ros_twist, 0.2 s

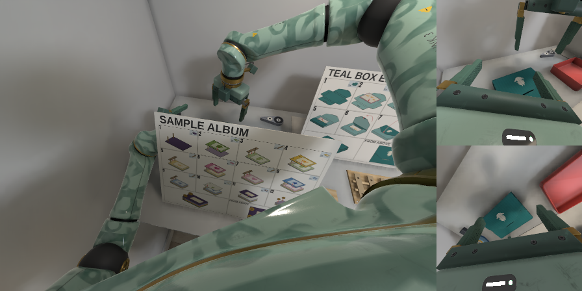R 521 -212 113, 2 2 -100, -87 -49 -3, 110. L 544 -92 98, 48 -85 -21, -87 -46 -16, 110. Base. Camera 137 -25 543, 50 -19 -85, -36 -93 0

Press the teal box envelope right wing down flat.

finished: true
